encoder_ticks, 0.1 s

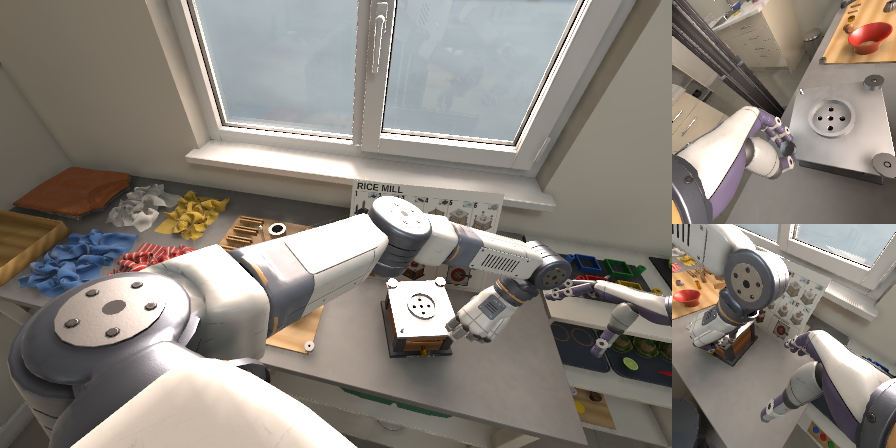R joints 54 21 -39 59 82 -78 -26, 632 -102 223, -34 26 -90, 61 79 0, 96, tips 15 -12 123, 21 106 124, 4 106 125, -13 107 122, -28 104 102. L joints 73 -1 -101 42 100 -103 -143, 531 62 130, 6 14 -99, 98 -18 3, 17, tips 14 -30 124, 24 -63 126, 6 -62 125, -10 -43 56, -22 -41 51. Torso joints 888. Base. Camera 111 55 754, 53 49 -69, 68 -74 0
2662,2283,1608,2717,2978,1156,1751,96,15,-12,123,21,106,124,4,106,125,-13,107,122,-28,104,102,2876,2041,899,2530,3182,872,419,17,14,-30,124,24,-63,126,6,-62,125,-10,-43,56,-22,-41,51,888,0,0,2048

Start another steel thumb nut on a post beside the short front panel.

2662,2283,1608,2716,2978,1156,1751,96,15,-12,123,21,106,124,4,106,125,-13,107,122,-28,104,102,2871,2060,924,2523,3203,875,384,22,14,-27,124,24,-66,126,6,-65,125,-10,-43,55,-21,-41,52,888,0,0,2048
